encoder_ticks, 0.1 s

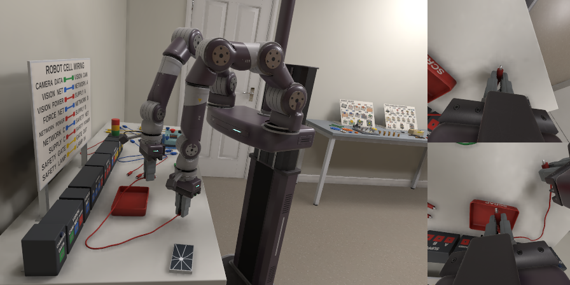R joints -26 48 18 88 1 25 -154, 450 1 915, 1 1 -100, 1 100 1, 11. L joints -9 44 37 95 0 4 -146, 384 138 842, 0 0 -100, -42 91 0, 11. Torso joints 807. Base. Camera 756 816 1322, -54 -79 -29, -84 53 12
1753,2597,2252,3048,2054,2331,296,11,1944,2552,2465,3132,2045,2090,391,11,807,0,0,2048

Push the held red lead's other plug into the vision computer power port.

1771,2544,2260,3093,2050,2336,502,0,1960,2477,2452,3183,2062,2130,420,0,807,0,0,2048
